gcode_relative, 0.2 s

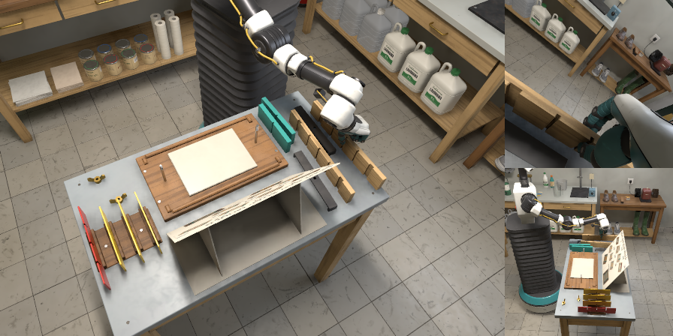R 616 -163 59, 0 0 -100, 26 97 0, 9, tips 15 35 124, 23 59 126, 7 59 125, -10 40 61, -21 40 55. Base. Camera 904 -915 970, -38 41 -83, 70 71 4

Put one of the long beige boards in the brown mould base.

G91 G1 X-14.4 Y0.7 Z25.5 A0.1 B-0.1 C-2.8 S0.0
M100 (ring) 0.1 -0.2 -1.8
M100 (little) 0.1 0.7 -1.6
